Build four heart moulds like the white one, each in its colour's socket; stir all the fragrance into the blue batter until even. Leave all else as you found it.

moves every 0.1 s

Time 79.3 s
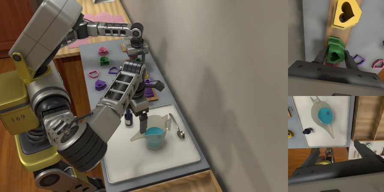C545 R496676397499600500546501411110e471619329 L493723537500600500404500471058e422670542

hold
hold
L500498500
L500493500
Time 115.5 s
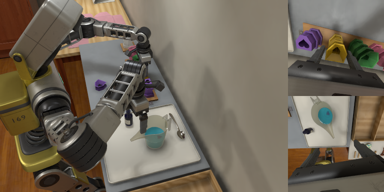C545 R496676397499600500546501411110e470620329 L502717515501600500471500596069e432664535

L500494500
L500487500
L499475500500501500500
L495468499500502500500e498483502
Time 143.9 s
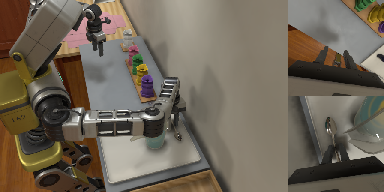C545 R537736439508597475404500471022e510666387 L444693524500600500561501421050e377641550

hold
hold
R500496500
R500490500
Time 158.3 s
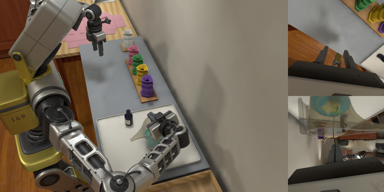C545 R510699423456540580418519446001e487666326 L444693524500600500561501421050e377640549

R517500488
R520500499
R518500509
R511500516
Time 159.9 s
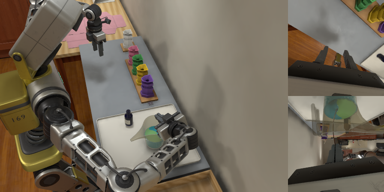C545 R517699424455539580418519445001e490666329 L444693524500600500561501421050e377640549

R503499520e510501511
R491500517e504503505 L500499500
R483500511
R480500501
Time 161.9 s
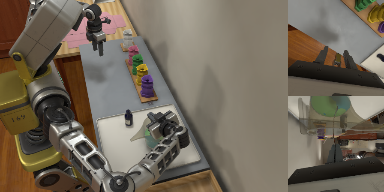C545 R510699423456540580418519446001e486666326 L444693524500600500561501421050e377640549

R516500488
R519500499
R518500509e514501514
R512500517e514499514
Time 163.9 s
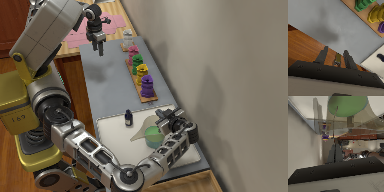C545 R518699428455540580418519445001e493667332 L444693524500600500561501421050e377640549

hold
R499500501
R492500505
R484499507499500499500
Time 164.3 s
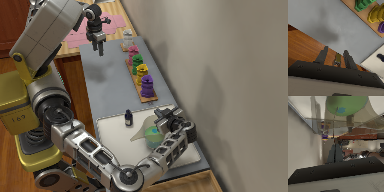C545 R515699429456540580418519445001e492667332 L444693524500600500561501421050e377640549

R480499501
R482500492
R491500484
R500500482
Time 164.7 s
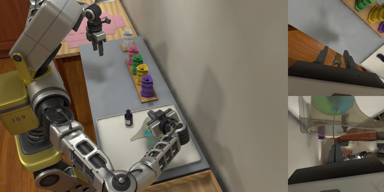C545 R510699425456541580418519446001e488666327 L444693524500600500561501421050e377640549

R509500487
R513500494
R509500503
R503499510
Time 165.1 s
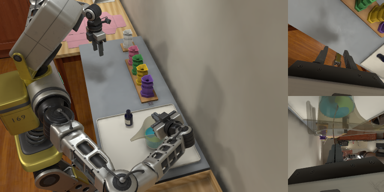C545 R514699424456541580419519445001e488666328 L444693524500600500561501421050e377640549

R500494508
R500488503
R500482500
R500478500
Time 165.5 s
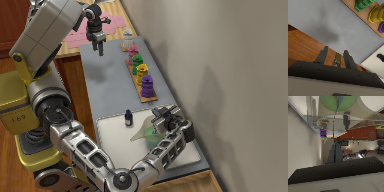C545 R514693425456541580418519445001e489666328 L444693524500600500561501421050e377640549

R500479500e499492498
R500480500
R500482500
R500484500
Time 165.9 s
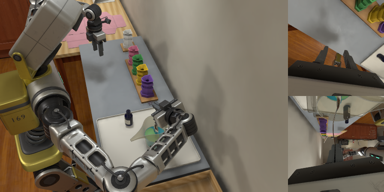C545 R514684425456541580418519445001e489663328 L444693524500600500561501421050e377640549

R500484500
R499484500
R500484500
R500484500
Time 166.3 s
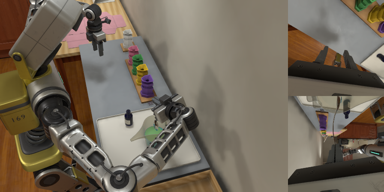C545 R514677425456541580418519445001e489662328 L444693524500600500561501421050e377640549

R500484500
R500484500
R500484500
R500485500
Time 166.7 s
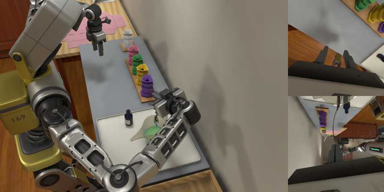C545 R514671425456541580419519445001e490661329 L444693524500600500561501421050e377640549

R500486500
R500488500
R500493500
hold
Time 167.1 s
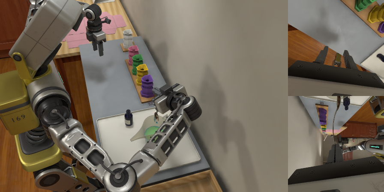C545 R513666425456541580419519445001e490660329 L444693524500600500561501421050e377640549

hold
hold
hold
hold
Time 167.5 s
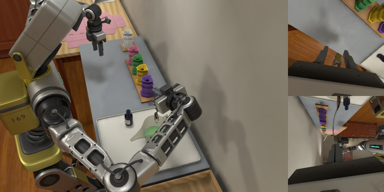C545 R513666425456541580419519445001e490660329 L444693524500600500561501421050e377640549

hold
hold
hold
hold
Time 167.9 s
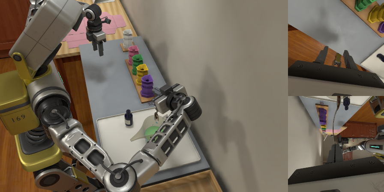C545 R513666425456541580419519445001e490660329 L444693524500600500561501421050e377640549

hold
hold
hold
hold
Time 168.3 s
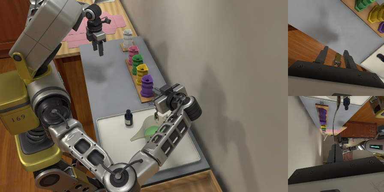C545 R513666425456541580419519445001e490660329 L444693524500600500561501421050e377640549

hold
hold
hold
hold
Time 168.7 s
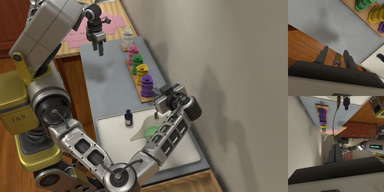C545 R513666425456541580419519445001e490660329 L444693524500600500561501421050e377640549

hold
hold
hold
hold
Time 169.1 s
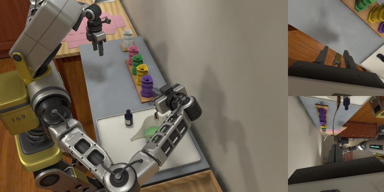C545 R513666425456541580419519445001e490660329 L444693524500600500561501421050e377640549

hold
hold
hold
hold
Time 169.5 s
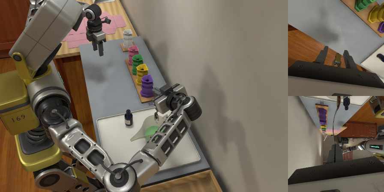C545 R513666425456541580419519445001e490660329 L444693524500600500561501421050e377640549

hold
hold
hold
hold
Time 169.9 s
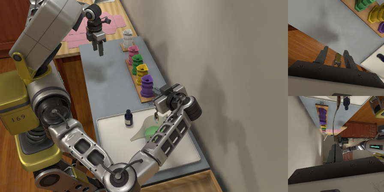C545 R513666425456541580419519445001e490660329 L444693524500600500561501421050e377640549

R503501505497503496500
R508504511492506490500
R514507520485510482500
R519510527479514476500e514482518
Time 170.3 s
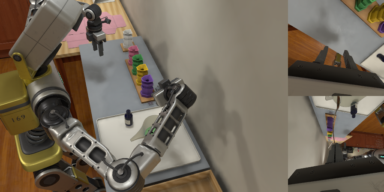C545 R518669432475561575417527451001e492658332 L444693524500600501561501421050e377640549

R523510531475517471500e518475526
R526510531474519468500e521470537
R527513531473519468500e522468547
R526518529474519470500e520468557
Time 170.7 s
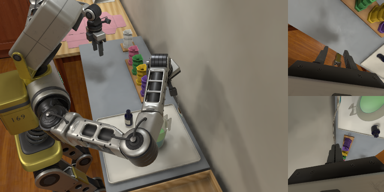C545 R529675445526585546422547458001e501646347 L444693524500600501561501421050e377640549

R522526525477517474500e517479558
R517534520481514478500e513490555
R513540514485510484500e510500546
R509543510489507489500e508508537
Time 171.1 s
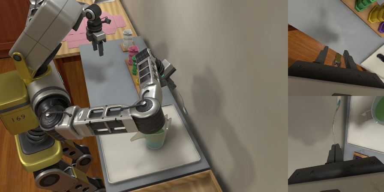C545 R535690453557581516430558458001e506640370 L444693524500600501561501421050e377640549

R506542507492505492500e506512530
R504541505494504494500e505515524
R503540504496503496500e504517520
R502540503497502497500e503516517
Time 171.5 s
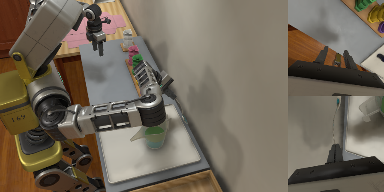C545 R537708456564576506433560457001e509646382 L444693524500600500561501421050e377640549

R501539502498501498500e503519513
R501537501498501498500e502519512
R501537500
R500535501
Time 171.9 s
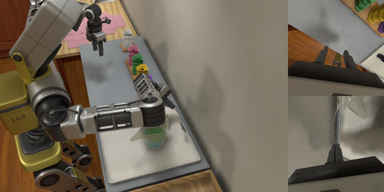C545 R538722456566575503434561456001e509655387 L444693524500600500561501421050e377640549

R500529500
R500522500
R500515500
R500510500
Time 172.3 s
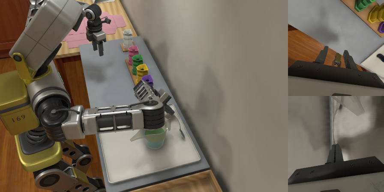C545 R538733456566575504434561456001e510660389 L444693524500600500561501421050e377640549

R500505500
hold
hold
R500500500500500500514
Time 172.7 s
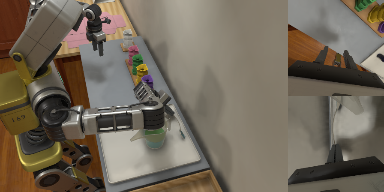C545 R538734456566575504434561456003e509661390 L444693524500600500561501421050e377640549

hold
R500500500
hold
R499500500500500500503
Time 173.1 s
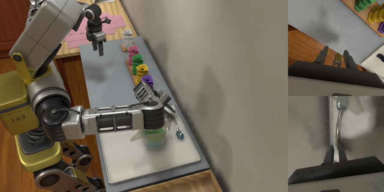C545 R538734456567575504434561456018e509661390 L444693524500600500561501421050e377640549

R496499499
R492497497500500500504
R489494496500500501500
R488491497500500502504
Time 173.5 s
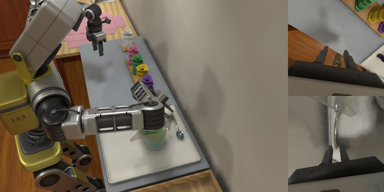C545 R534732455566575504433560456026e510660389 L444693524500600500561501421050e377640549

R490479498500500504500
R493466498500500506505
R494458498500500509500
R493455497499500510505
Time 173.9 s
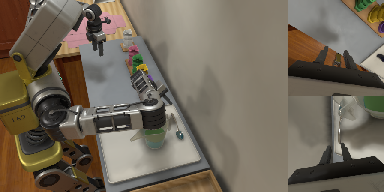C545 R531717454557582504427553456036e510653384 L444693524500600500561501421050e377640549

R491457489499500512500
R487462479499500514504
R483471467499500515500
R480480458499501515503e492489458
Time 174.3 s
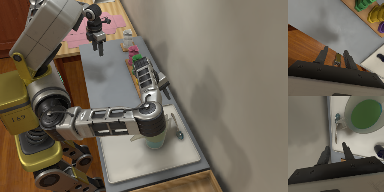C545 R524702443539592503418536455043e508645372 L444693524500600500561500421050e377640549

R479487453499501515500e490496455
R478490451499500515503e487502452
R478492451499500515500
R478492451499500515503
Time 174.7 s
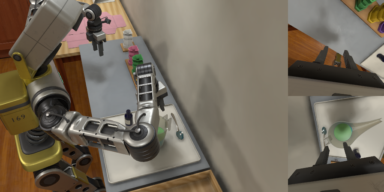C545 R515697422518598502412517455049e503645351 L444693524500600500561500421050e377640549

R479492453499500514500
R481493457499500513500
R486495468498501510500
R492497480499501506500
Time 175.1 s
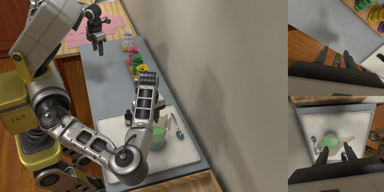C545 R508694406501600501411502455049e494649336 L444693524500600500561500421050e377640549

R496499491499500503500
hold
hold
hold
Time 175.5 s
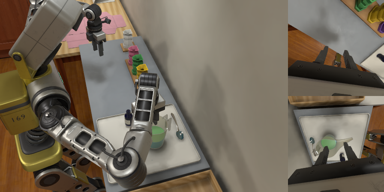C545 R507693405500600500411500455049e493649334 L444693524500600500561501421050e377640549

hold
hold
hold
hold
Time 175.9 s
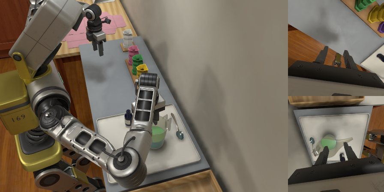C545 R507694404500600500411500455049e493649334 L444693524500600500561501421050e377640549

hold
hold
hold
hold
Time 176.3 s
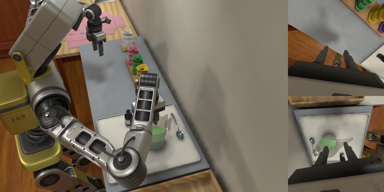C545 R507694405500600500411500455049e493649334 L444693524500600500561501421050e377640549

hold
hold
hold
hold
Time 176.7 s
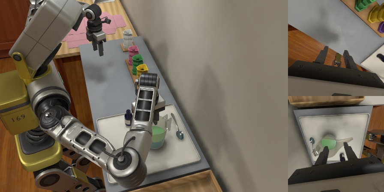C545 R507694405500600500411500455049e493649334 L444693524500600500561501421050e377640549

hold
hold
hold
hold
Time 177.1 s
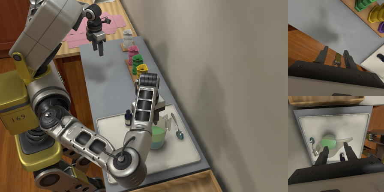C545 R507694405500600500411500455049e493649334 L444693524500600500561501421050e377640549

done
